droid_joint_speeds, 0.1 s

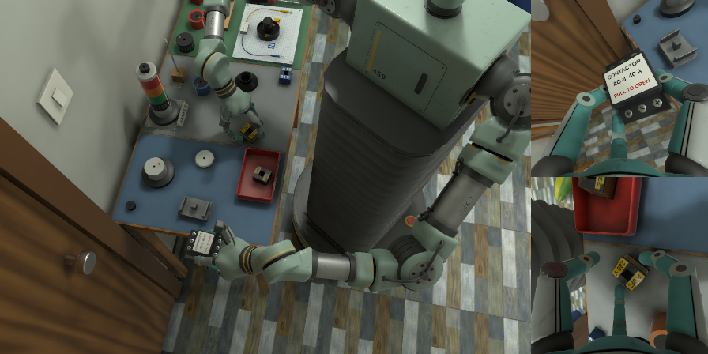R joints 0 73 -29 122 -113 72 -85, 280 -293 39, -5 50 -87, 7 -86 -50, 65, tips 0 -40 147, 35 20 146, -35 20 146. L joints 53 12 -56 77 -136 59 -121, 634 -92 131, 39 -69 -61, -87 -49 0, 32, tips 0 57 146, 4 -6 146, -5 -6 146. Torso joints 423. Base. Camera 687 216 1146, -27 -31 -91, -70 71 -3

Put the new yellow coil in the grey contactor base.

[0.00, 0.00, 0.00, 0.00, 0.00, 0.00, 0.00, 0.54, 0.000, 0.000, 0.000, 0.000, 0.000, 0.000, 0.000, 0.000, 0.000, 0.00, 0.00, 0.00, 0.00, 0.00, 0.00, 0.00, 0.67, 0.000, 0.000, 0.000, 0.000, 0.000, 0.000, 0.000, 0.000, 0.000, 0.000, 0.000, 0.000, 0.00]
